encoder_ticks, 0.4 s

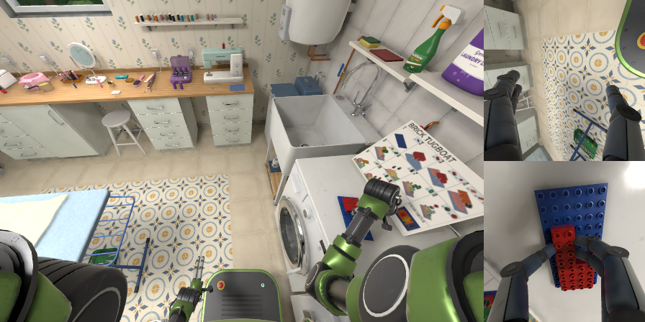R joints 39 3 117 -31 -96 -134, 361 -515 878, -1 4 -100, 10 99 4, 25, tips 0 -21 144, 12 21 146, -12 21 146. L joints -7 -34 73 -2 -33 8, 201 221 511, 72 0 -69, -69 0 -72, 126, tips 0 75 145, 12 -74 147, -12 -74 147. Torso joints 596. Base. Head 0 52. Camera 104 2 1596, 62 0 -78, 0 -100 0
2491,2080,3380,1694,953,526,25,0,-21,144,12,21,146,-12,21,146,1969,1662,2882,2030,1668,2141,126,0,75,145,12,-74,147,-12,-74,147,596,0,0,2048,2049,2634

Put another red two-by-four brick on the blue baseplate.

2491,2071,3355,1696,978,542,10,0,5,132,12,0,139,-12,0,139,1928,1661,2888,2022,1662,2189,126,0,75,145,12,-74,147,-12,-74,147,595,0,0,2048,2049,2634
